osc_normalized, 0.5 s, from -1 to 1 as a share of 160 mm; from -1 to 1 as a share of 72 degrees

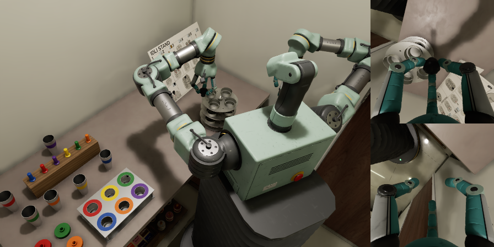R 345 -330 215, -1 0 -100, 58 -81 0, 61, tips 0 -39 147, 33 19 147, -33 19 147. L 460 13 218, 0 1 -100, 8 100 1, 29, tips 0 22 146, 21 -12 146, -19 -11 147. Base. Camera -360 479 969, 63 -30 -72, -39 -92 4

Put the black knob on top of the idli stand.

[0.000, 0.000, 0.000, 0.000, 0.000, 0.000, 0.13, 0.000, 0.000, 0.000, 0.000, 0.000, 0.000, 0.000, 0.000, 0.000, 0.055, -0.450, -0.023, 0.000, -0.001, 0.220, 0.80, 0.000, -0.019, -0.007, -0.029, 0.019, -0.013, 0.026, 0.015, -0.018, 0.000, 0.000, 0.000]
